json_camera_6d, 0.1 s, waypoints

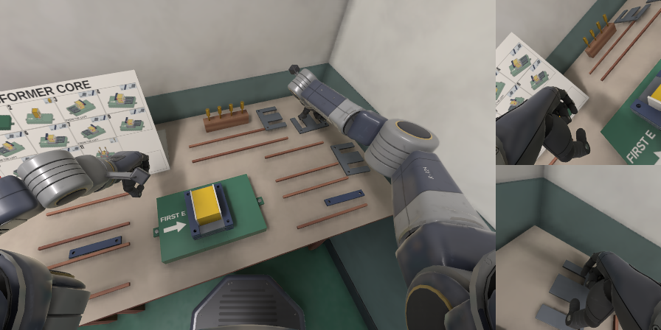R 243 -186 809, -8 40 91, 94 -27 20, 28, tips 16 17 107, 16 76 108, 6 44 74, -10 40 66, -21 40 59. L -271 45 551, 0 57 82, 0 82 -57, 16, tips 17 -25 106, 17 -69 108, 7 -44 74, -10 -40 66, -22 -39 60. Base. Head 0 55. Camera 591, 0 -57 -82
{"right": {"position": [0.243, -0.186, 0.809], "rotation": [-0.329, -0.876, 0.352, 0.941, -0.273, 0.198], "gripper": 0.028, "thumb": [0.016, 0.017, 0.107], "index": [0.016, 0.076, 0.108], "middle": [0.006, 0.044, 0.074], "ring": [-0.010, 0.040, 0.066], "little": [-0.021, 0.040, 0.059]}, "left": {"position": [-0.271, 0.045, 0.551], "rotation": [1.000, -0.001, 0.001, 0.001, 0.823, -0.568], "gripper": 0.016, "thumb": [0.017, -0.025, 0.106], "index": [0.017, -0.069, 0.108], "middle": [0.007, -0.044, 0.074], "ring": [-0.010, -0.040, 0.066], "little": [-0.022, -0.039, 0.060]}, "base": [0.000, 0.000, 0.000], "head": [-0.001, 0.961]}

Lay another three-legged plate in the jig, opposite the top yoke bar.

{"right": {"position": [0.245, -0.172, 0.829], "rotation": [-0.336, -0.875, 0.349, 0.938, -0.278, 0.206], "gripper": 0.026, "thumb": [0.016, 0.018, 0.107], "index": [0.016, 0.076, 0.108], "middle": [0.006, 0.044, 0.074], "ring": [-0.010, 0.040, 0.065], "little": [-0.021, 0.040, 0.059]}, "left": {"position": [-0.272, 0.045, 0.551], "rotation": [1.000, 0.002, -0.005, -0.004, 0.823, -0.567], "gripper": 0.017, "thumb": [0.017, -0.025, 0.106], "index": [0.017, -0.069, 0.108], "middle": [0.007, -0.044, 0.074], "ring": [-0.010, -0.040, 0.065], "little": [-0.021, -0.039, 0.058]}, "base": [0.000, 0.001, 0.000], "head": [0.000, 0.957]}
